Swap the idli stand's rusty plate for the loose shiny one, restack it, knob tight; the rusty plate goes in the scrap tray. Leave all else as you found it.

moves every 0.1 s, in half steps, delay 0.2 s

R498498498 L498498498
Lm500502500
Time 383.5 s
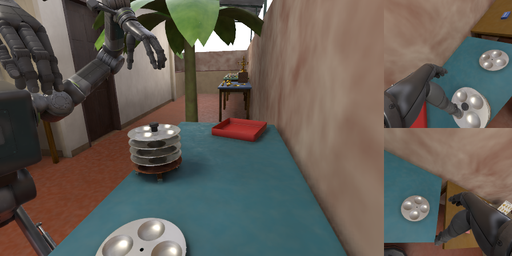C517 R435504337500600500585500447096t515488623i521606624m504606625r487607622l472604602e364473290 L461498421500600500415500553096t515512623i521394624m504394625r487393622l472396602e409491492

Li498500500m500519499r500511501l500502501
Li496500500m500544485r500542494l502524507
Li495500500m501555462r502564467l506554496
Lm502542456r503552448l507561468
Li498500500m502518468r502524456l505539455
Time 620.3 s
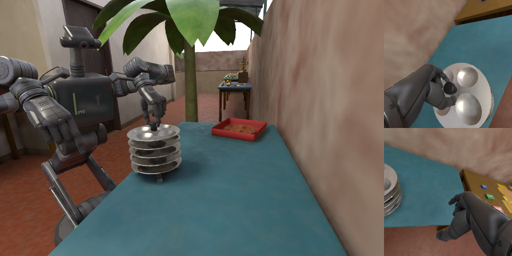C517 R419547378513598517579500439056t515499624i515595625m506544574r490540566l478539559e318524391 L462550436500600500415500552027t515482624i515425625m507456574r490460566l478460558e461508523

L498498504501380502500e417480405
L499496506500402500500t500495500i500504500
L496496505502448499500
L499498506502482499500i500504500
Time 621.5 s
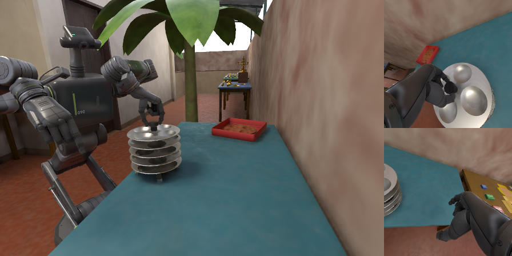C517 R419547378513598517579500439056t515499624i515595625m506544574r490540566l478539559e318524391 L462549436500600500408500461017t515474624i515429625m507456573r490460565l479460559e447505506

L500498503498618501500t502482495i503519495m500500497r500500497l501500498
L500498503498618501500m500500497l501499498
L498498501500618500500m500500497r500500497l500499498
L498498501500614500500e545536572
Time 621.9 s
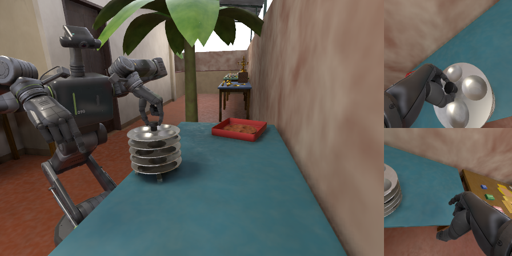C517 R419547378513598517579500439056t515499624i515595625m506544574r490540566l478539559e318524391 L462550436500600500406500534016t515474624i515430625m507456569r490460562l479460555e461504524

L498498501498612501500m500500497r500499497l500500498
L498498501498608501500
L498498501498602501500m500500497r500499498l500499498e516546518
L498498501500600500500
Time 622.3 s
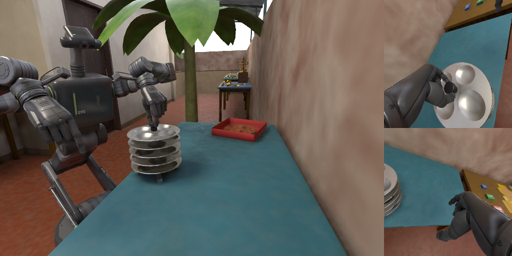C517 R419548378513598517579500439056t515499624i515595625m506544574r490540566l478539559e318524391 L462550436500600500459500591016t515474624i515430625m507456566r490460559l479459553e468512536

L498498501500602500500
L497498500500600500500m500499499r500499499l500499499
L497498500498604501500
L497498500500606500500
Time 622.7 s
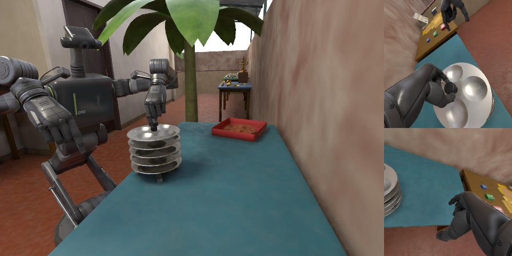C517 R419547378513598517579500439056t515499624i515595625m506544574r490540566l478539559e318524391 L463550436500600500527500596016t516474624i515431625m507456563r490459557l478458552e468521532

L496498501500588500500t500490498i502509498
L494498502500550500500t499500500i499500500m500501500r500501501l500501500
Lt499500500i500498500
Lt499500500i499497500
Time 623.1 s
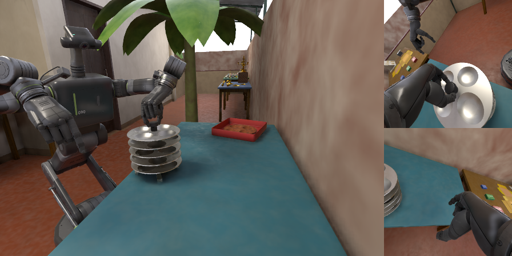C517 R419547378513598517579500439056t515499624i515595625m506544574r490540566l478539559e318524391 L463550435499600499579501562018t517476624i515431625m507455563r490458556l478458551e461522518

L498500504502476499500t499500499i500497500
L500500503502438499500t499501499i500497500
L501500504502408499500t499503499i500497500m500500505r500500502l500500501e542500581
L499498506500398500500t500503500i500497500m500501506r500501506l501502505
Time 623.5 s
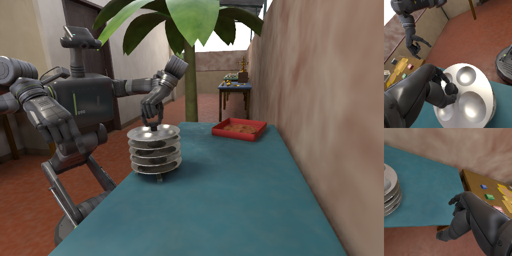C517 R419547378513598517579500439056t515499624i515595625m506544574r490540566l478539559e318524391 L462550435500600500574500567022t515479624i515428625m507456563r490459557l478459551e464523522

L499496506499396498500m500500506l501501504
L498496504497398500500m499500506r500500503l501502504
L498498501498398501500m499500505r500500502l501501503e499452518
L498498501500398503500m500500504r500500502e491464492
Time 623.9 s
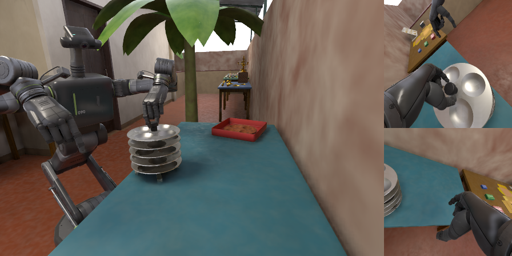C517 R419547378513598517579500439056t515499624i515595625m506544574r490540566l478539559e318524391 L463550436501600500513500599027t515482624i515425625m507457569r491460563l479460555e469518536

L498496501500392500500l500500502
L498498501500388500500r500500502l500500502
L498496501500384500500
L500498503500380500500e450466418
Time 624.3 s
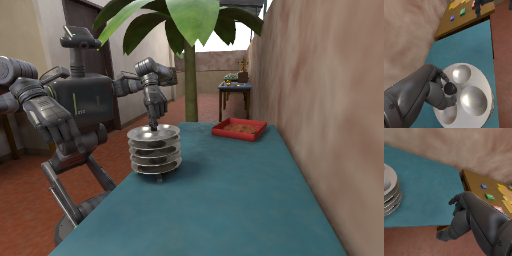C517 R419547378513598517579500439056t515499624i515595625m506544574r490540566l478539559e318524391 L462550436500600500444500583027t515483624i515425625m507457574r491460565l479461558e466511531

L500498503502378499500
L500496503502378499500e427480402
L498498504501380502500e419482404
L498496504500400500500t500495500i500504500
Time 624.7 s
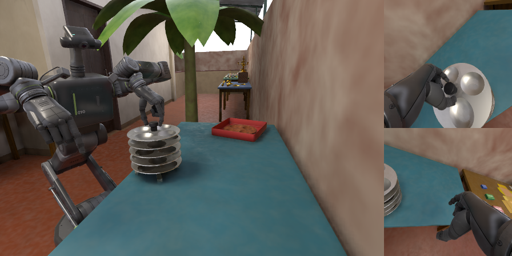C517 R419548378513598517579500439056t515499624i515595625m506544574r490540566l478539559e318524391 L463550435500600500401500515027t515483624i515425625m507457574r491460566l479461559e455506514

L498496504502442499500
hold
L499498506500496500500t500496500i500499500
hold
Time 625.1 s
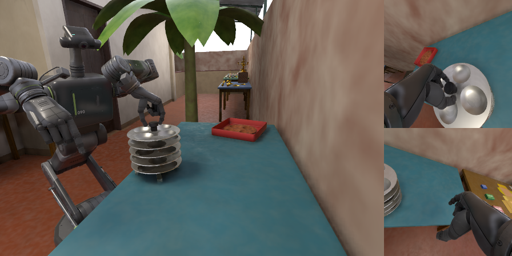C517 R419548378513598517579500439056t515499624i515595625m506544574r490540566l478539559e318524391 L462549435500600501409501460022t515479624i515427625m507457574r491460566l479461559e446505504

Lt500497500
Lt500499500
Lt500496500i501505500
Lt501490498i502512498m500500497r500500498l500499498
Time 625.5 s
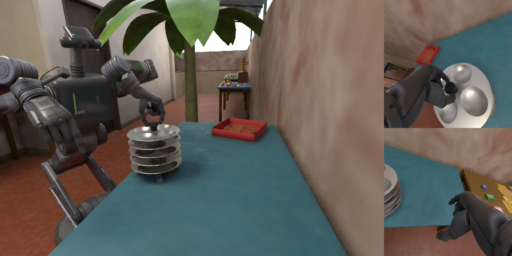C517 R419547378513598517579500439056t515499624i515595625m506544574r490540566l478539559e318524391 L462549436500600500409500459020t515476624i515426625m507457574r491460566l479461559e446505504

L500498503500512500500t501483495i502519496r500500497l501500497
L500498503500552500500t501482494i502518495m500500497l501500497
L500498503498592501500t501482495i502519495m500500497r500500497l501500497e556482570
L501498504498614501500m500500497r500500497
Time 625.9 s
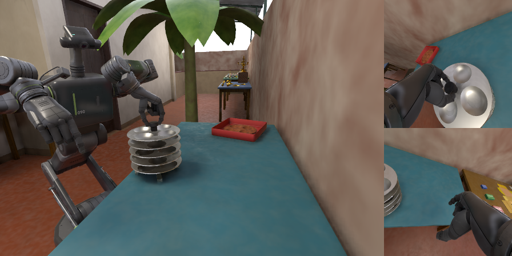C517 R419547378513598517579500439056t515499624i515595625m506544574r490540566l478539559e318524391 L462550435500600501406501465015t515473624i515429625m507457571r491460564l479461557e448504507

L501498504498618501500m500500497l500500498
L500500503500618500500t501481495m500500497r499500497l500500498
L500500503500618500500e552532581
L498500504500616500500m500500497r500499497l500499498
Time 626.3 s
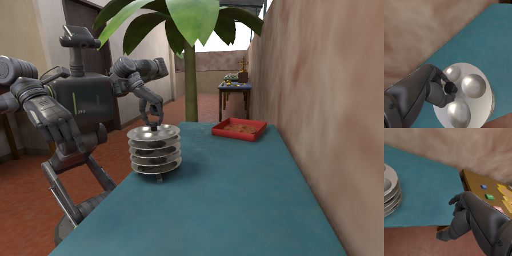C517 R419547378513598517579500439056t515499624i515595625m506544574r490540566l478539559e318524391 L462550436500600500409500541015t516474624i514430625m507457568r491460561l479461554e462505525

L500500503498608501500
L500500503500606503500e522544531
L500500503500602503500m500499498r499499499l500499499
L500500503500600500500
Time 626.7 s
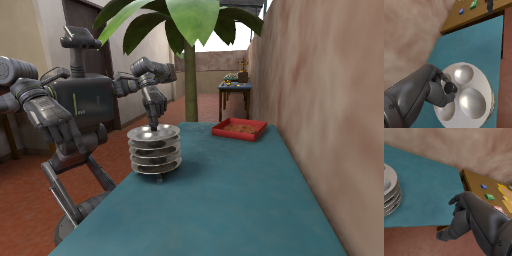C517 R419547378513598517579500439056t515499624i515595625m506544574r490540566l478539559e318524391 L462550436500600500465500594015t515474624i514430625m507457564r491460558l479460552e468513537

L498500501500600500500
L498500501500602500500m500499500r500499499l500499499
L498500501498604501500
L498500501498604501500t501485496i503515497
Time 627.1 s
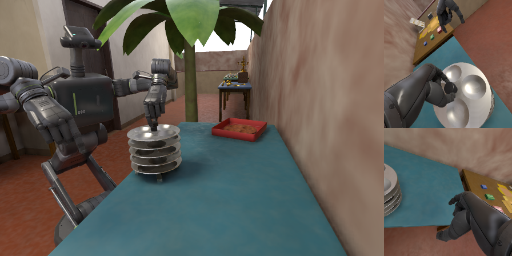C517 R419547378513598517579500439056t515499624i515595625m506544574r490540566l478539559e318524391 L463550436500600500533499594016t515474624i514430625m507456563r490459557l478459552e468521531

L498500501500574500500t500494499i501506499
L497500502502534499500t499500500i500499500m500501500r500501501l500501501
L498500504502508499500t499500500i499498500
L498500504500496500500t499501500i500497500
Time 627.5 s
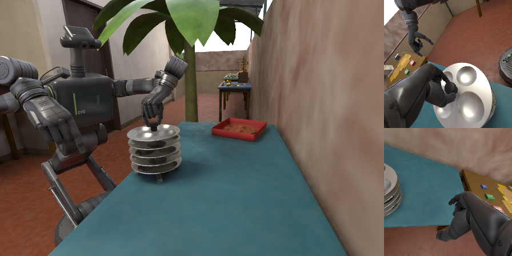C517 R419548378513598517579500439056t515499624i515595625m506544574r490540566l478539559e318524391 L463550436500600499580501560018t516475625i515431625m507455563r490458556l478458551e461522518

L500500503502462499500t499501500i500497500
L500498503502424499500t499505500i500496500m500500501r500500501
L499498506500402500500t500506499m500501505r500500504l501501504e540494585
L496498505498396501500m500500506r500501504l501501503
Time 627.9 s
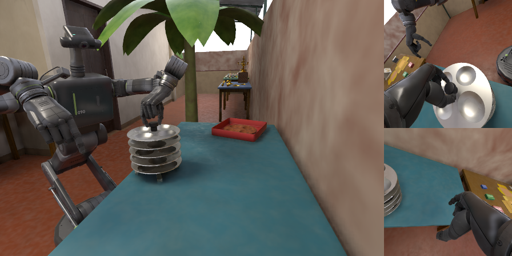C517 R419548378513598517579500439056t515499624i515595625m506544574r490540566l478539559e318524391 L463550436500600500570499572022t515478625i515427625m507456563r490459557l478459552e465523525

L498496504498398501500t500502500m500500506r500500506
L498496501500398500500m499500506r500500504l501502503
L498496501500400500500i501500500m499500505r500499503
L498498501500396500500r500500502e489472483
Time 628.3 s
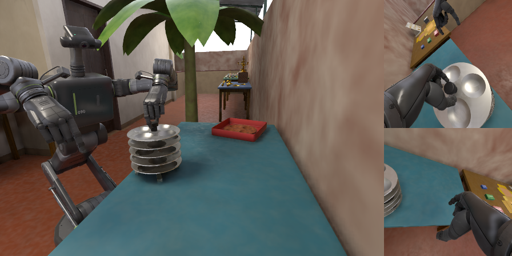C517 R419547378513598517579500439056t515499624i515595625m506544574r490540566l478539559e318524391 L463550436500600500506500600028t515483624i514425625m507456570r490460563l479460555e469517536

L498498501500390500500r500500502l500500502
L498498501499386498500
L498496501499382498500e456460426
L498496501500380500500l500499501e443462413
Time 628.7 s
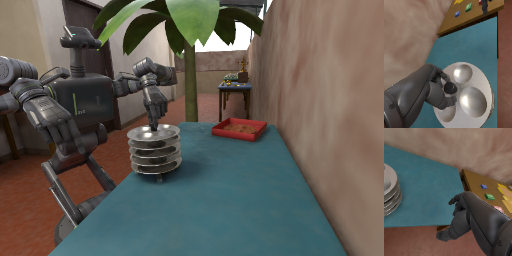C517 R419548378513598517579500439056t515499624i515595625m506544574r490540566l478539559e318524391 L463550436500600501437499578027t515483624i515424625m506456574r490460566l479462558e466511530

L500496503500380500500
L500498503500380500500e427488402
L500498503502384499500t500498500
L498496504503416500500t500495500i500504500e435500429
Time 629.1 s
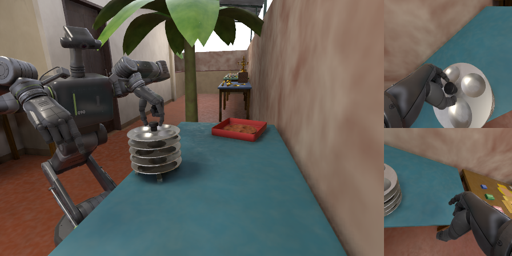C517 R419548378513598517579500439056t515499624i515595625m506544574r490540566l478539559e318524391 L463550436500600499400500507027t515483624i515424625m506456574r490460566l479461559e454505513

L496500505501458502500t500495500
Lt500495500
Lt500496500i500504500
Lt500496500
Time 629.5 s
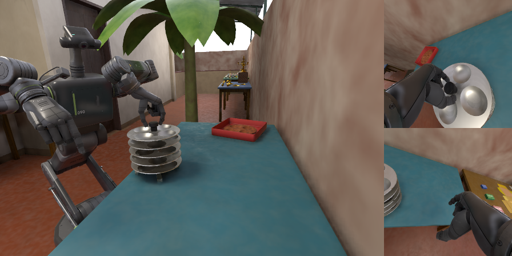C517 R419547378513598517579500439056t515499624i515595625m506544574r490540566l478539559e318524391 L463550436500600500409500459022t515478625i516427625m506456574r490460566l479461559e446505504

L498498501t500501500i500503501
Lt500497499i500501500
L500498503500518500500t501490498i501509498m500500499r500500498l500500499
L500498503500560500500t501482495i501516495m501500497r500500497l500500497
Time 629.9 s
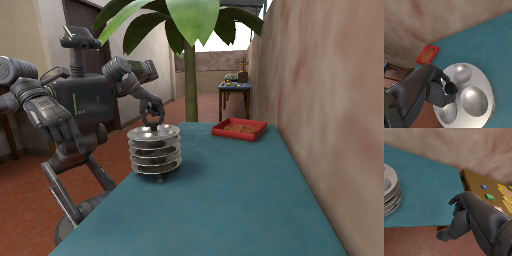C517 R419547378513598517579500439056t515499624i515595625m506544574r490540566l478539559e318524391 L463550436500600500409500459020t515477625i515429626m506456574r490460566l479461559e446505504

L500498503500598500500t501480495i502519495l501500497
L500498503498614501500i502519495m500500497r500500497e567498587
L500498503498618501500i503519495m500500497r500500497l501499498
L498498501498620501500m500500497l500500498e557520587
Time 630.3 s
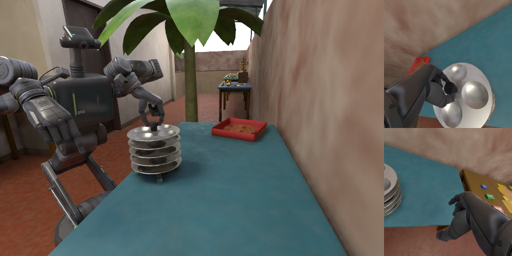C517 R419547378513598517579500439056t515499624i515595625m506544574r490540566l478539559e318524391 L462550436500600501400500505016t515474624i515430625m507456571r490460563l479461557e456504517

L498498501500618500500m500500497r500500497l500500498
L498498501500614500500m500500497l500500498
L498498501498610501500t501480494m500500497r500500497l500499498e528542544
L498498501498606501500
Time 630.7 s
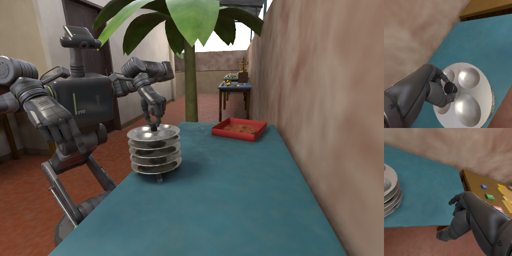C517 R419547378513598517579500439056t515499624i515595625m506544574r490540566l478539559e318524391 L462550436500600501436500576016t515474624i515431625m507456567r490460560l479461554e466510533

L497498500497602500500m500499497r500499498l500499498
L497498500497600500500
L497498500500600500500
L497498500500602500500r499499499l500499499
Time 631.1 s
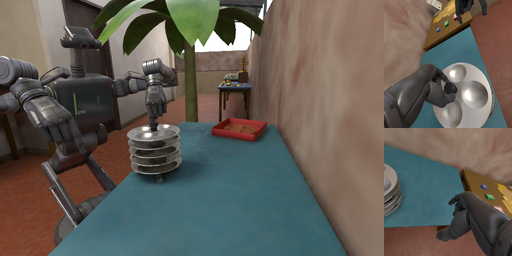C517 R419547378513598517579500439056t515499624i515595625m506544574r490540566l478539559e318524391 L462550436500600500503500600017t515475624i515431625m507456564r491459558l479459552e469519535

L496498501500604500500
L496498501500598500500t500485496i502512497
L494498502500566500500t499496499i500504499r501500500l500501500
L494498502500528500500t499500500i500499500r501501501
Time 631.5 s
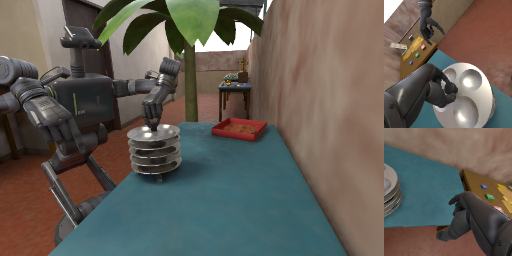C517 R419547378513598517579500439056t515499624i515595625m506544574r490540566l478539559e318524391 L463550436500600500567500574017t516475624i515432625m507455563r490458556l478458551e463523521

Lt499500500i500498500
L498498504502490499500t499500500i500497500
L498498504503454500500t499501500i500497500
L498498504503420500500t499504499i500495500m500501502r500500502l501500501e537504572
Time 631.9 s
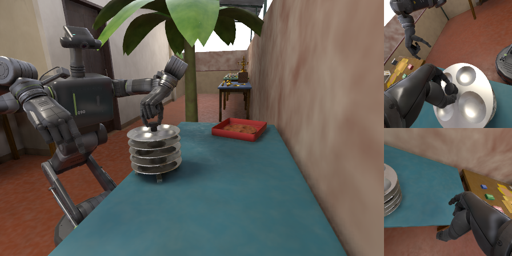C517 R419547378513598517579500439056t515499624i515595625m506544574r490540566l478539559e318524391 L462550435500600499580501560021t516479625i515431625m507455563r491459557l478459551e462523518

L499498506500400500500m500501506r499500504l501501505
L499498506499396498500i500497500m500502507r499501503l500500504
L498498504500398500500t500501500m500501507r499499504l500501503e514466547
L498496501498400501500m500500505r500500504l500500502
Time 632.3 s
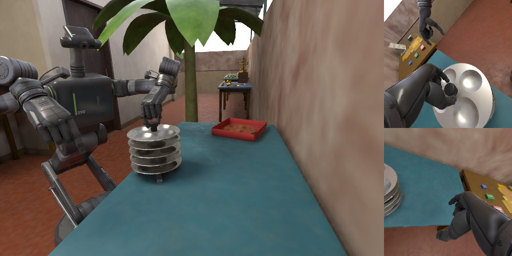C517 R419547378513598517579500439056t515499624i515595625m506544574r490540566l478539559e318524391 L462550435501600500537500593027t515482624i515426625m507456567r490459560l479460554e469522533

L498496501498400501500m500499504r500500504
L500498503500394500500t500499500r500501503l500500502e487474477
L500498503500388500500r500500502
L498498501500384500500l500500502
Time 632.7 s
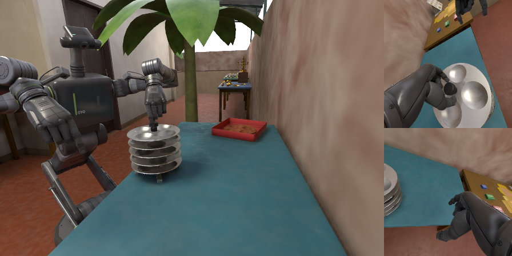C517 R419547378513598517579500439056t515499624i515595625m506544574r490540566l478539559e318524391 L462550436500600500469500595027t515483624i515425625m507457573r490460565l478460557e468514535

L498496501500382500500e453460422
L500496503500380500500
L500496503502378499500e433478405
L500500503502378499500l501501501e420478402
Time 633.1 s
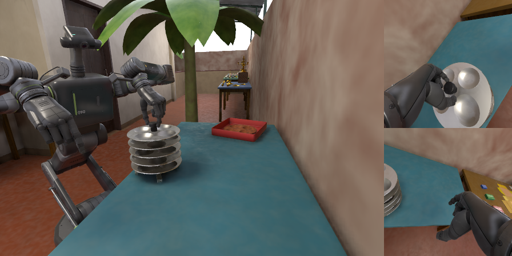C517 R419547378513598517579500439056t515499624i515595625m506544574r490540566l478539559e318524391 L462550435500600500410500543027t515482624i515425625m507456574r490460566l478460559e460508521

L498498504502388499500t500498500i500502500
L498496504500426500500t500495500i500504500
L498498504501468502500
Lt500496500i500504500
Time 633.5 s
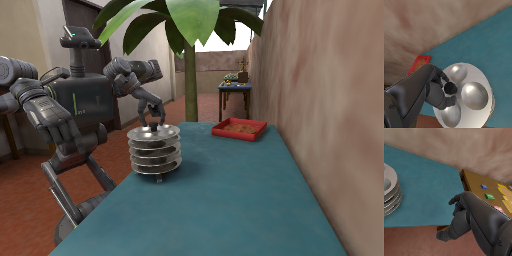C517 R419548378513598517579500439056t515499624i515595625m506544574r490540566l478539559e318524391 L462550435501600500406501466026t515481624i515426625m507456574r490460566l479461560e447506505

Lt500497500i500498500
Lt500497500
Lt500497500
Lt500499500i500503500
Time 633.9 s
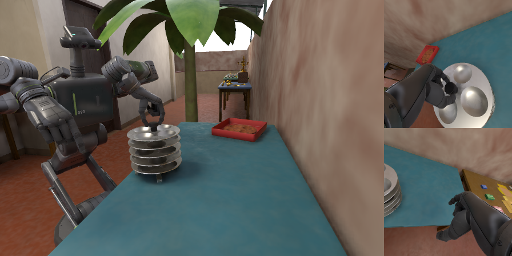C517 R419547378513598517579500439056t515499624i515595625m506544574r490540566l478539559e318524391 L462550436500600501409500459020t515477624i515427625m507456574r490460566l479461560e446506504

L500498503500508500500t500492498i501511498m500500498r500500498l500499498
L501498504500546500500t501485496i502518496m500500497r500500497l500500497e529486538
L501498504498588501500t501482495i502519495m500500497l501500497
L501498504498614501500m500500497r500500497l501500497
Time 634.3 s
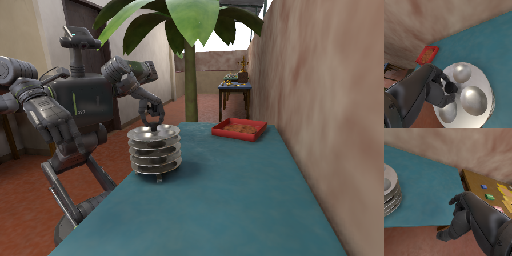C517 R419547378513598517579500439056t515499624i515595625m506544574r490540566l478539559e318524391 L462550435500600501407500463017t515474624i515429625m507456573r490460565l479461559e448505506

L500498503498618501500t501482495i503518496m500500497r500500497e565504591
L500498503500620500500m500500497l500500498
L498498501498618501500m500500497r500500497l500500498
L498498501498616501500e543540570
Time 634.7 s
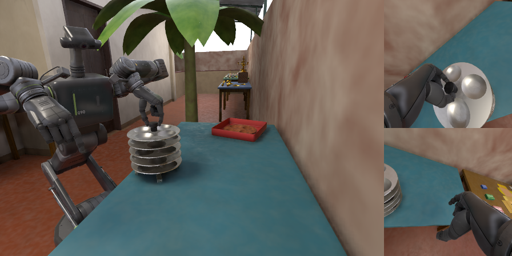C517 R419547378513598517579500439056t515499624i515595625m506544574r490540566l478539559e318524391 L462550436500600501408500539016t515474624i515430625m507456569r490460561l479461555e461505525

L498498501498612501500m500500497r500499497l500499498
L498498501498606501500
L498498501498602501500m500500497r500499498l500499498
L498500501500600500500e503542488
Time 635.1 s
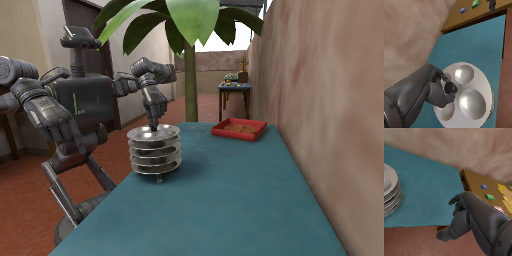C517 R419548378513598517579500439056t515499624i515595625m506544574r490540566l478539559e318524391 L462550436500600501463499593016t515474624i515430625m507456566r490459558l479460553e468514536

L498498501499600498500
L498498501500600500500m500499499r499499499l500499499
L498500501500604500500
L496500501500606500500t502484495i502514496
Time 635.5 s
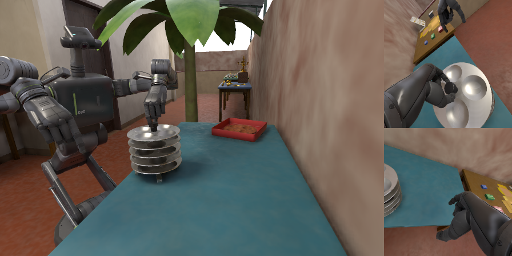C517 R419547378513598517579500439056t515499624i515595625m506544574r490540566l478539559e318524391 L463550436500600500532500595016t515474624i515431625m507456563r490459557l478459551e468521531

L494500502500578500500t500493499i500506499
L494500502500538500500t499500500i500499500m500501501r501501501l500501501
L496498505502510499500t499500500i500498500
L498500504502498499500t499500499i500497500
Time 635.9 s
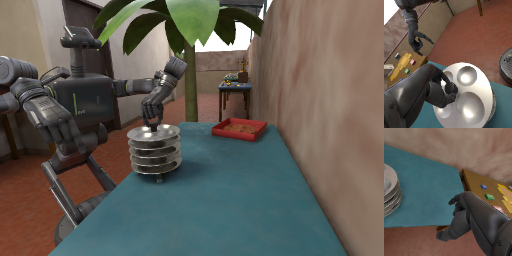C517 R419548378513598517579500439056t515499624i515595625m506544574r490540566l478539559e318524391 L463550435499600499579501561018t516476624i515432625m507455563r490458556l478458551e461522518

L500500503502466499500t499500499i500497500
L500500503502426499500t500503500i500495501
L499498506502402499500t500503500i500496500m500500505r499500503l500500502e542498584
L498498507500398500500t500504500m500500506r500501504l501501505
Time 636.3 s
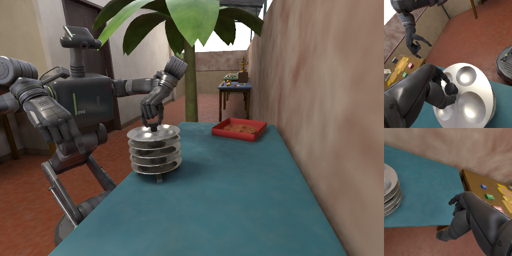C517 R419548378513598517579500439056t515499624i515595625m506544574r490540566l478539559e318524391 L462550435500600500571500571022t515479624i515428625m507456564r491459557l478459552e465523524

L498496504498398501500t500502500m500500506r500502504l500500504
L498496501498400501500m499500506r500500505l500500502e506458534
L498496501498400501500l500500502
L500498503500396500500r500499504l501501503e490472487
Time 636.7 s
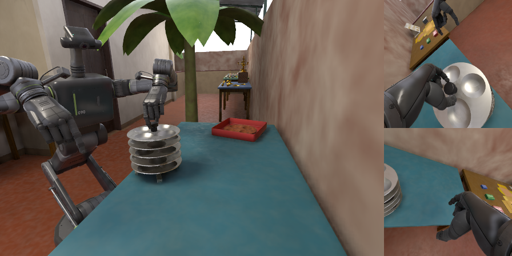C517 R419547378513598517579500439056t515499624i515595625m506544574r490540566l478539559e318524391 L462550436500600500508500600027t515483624i515425625m507456570r491461562l478460556e469518536

L500498503500390500500m500500501r500500502
L498498501500384500500m500500501
L498496501499382498500l500500501
L498498501500382500500e446462416
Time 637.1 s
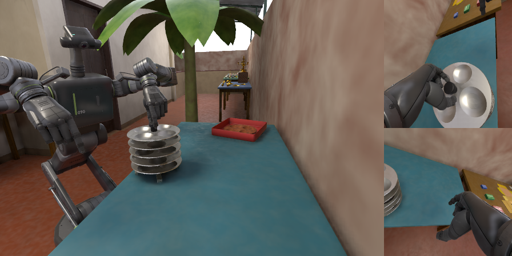C517 R419547378513598517579500439056t515499624i515595625m506544574r490540566l478539559e318524391 L462550436500600500439500579027t515483624i515425625m506457573r490460566l479461559e466511530

L500496503500380500500
L500496503503380500500e424474407
L498500504503382500500t500499500e417488405
L498496504502414499500t500495500i500504500
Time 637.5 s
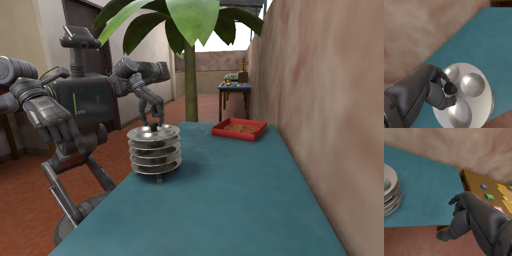C517 R419547378513598517579500439056t515499624i515595625m506544574r490540566l478539559e318524391 L462550435500600499400500508027t515483624i515425625m506457574r490460566l479461559e454506513

L498498504500454500500
hold
L499498506t500497500i500504500
Lt500497500
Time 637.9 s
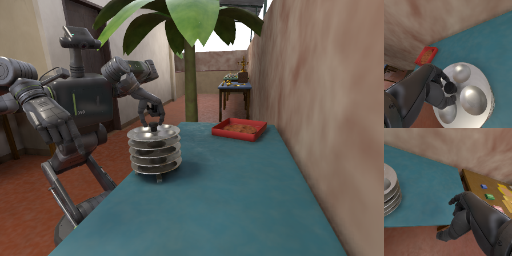C517 R419548378513598517579500439056t515499624i515595625m506544574r490540566l478539559e318524391 L462550435500600500409500459022t515479624i515427625m506457574r490460566l479461559e446505504

Lt500497500i500503500
Lt500497500i500499500
Lt500497499i500504499
L500498503500502500500t501490498i501512498m500500497r500500498l500500498
